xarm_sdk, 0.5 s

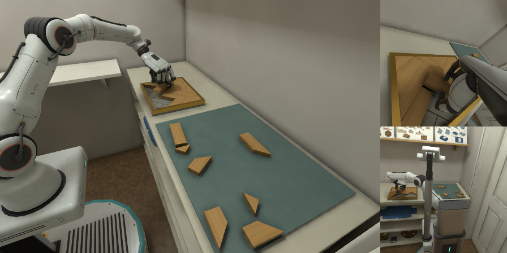R 622 440 895, 3 2 -100, 70 -71 1, 21, tips 24 37 155, 24 96 157, 9 64 90, -15 61 80, -32 59 73. Base. Camera 398 -493 1326, 31 73 -61, 92 -39 0
arm.set_servo_cartesian([622.4, 439.6, 894.7, 179.4, -1.9, 44.5])
arm.set_gripper_position(133)
arm.move_thumb(24.1, 37.4, 155.2)
arm.move_index(23.8, 95.9, 156.9)
arm.move_middle(9.0, 64.1, 90.2)
arm.move_ring(-14.7, 61.1, 80.1)
arm.move_little(-31.5, 59.3, 72.6)
base.move(0.0, 0.0, 0.0)

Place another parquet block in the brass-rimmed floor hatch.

arm.set_servo_cartesian([619.8, 439.4, 883.4, 179.7, -1.5, 44.0])
arm.set_gripper_position(37)
arm.move_thumb(25.1, 51.4, 150.1)
arm.move_index(26.0, 82.0, 151.0)
arm.move_middle(9.1, 64.1, 90.1)
arm.move_ring(-15.0, 61.3, 79.9)
arm.move_little(-30.9, 59.3, 72.5)
base.move(0.1, -0.1, 0.0)
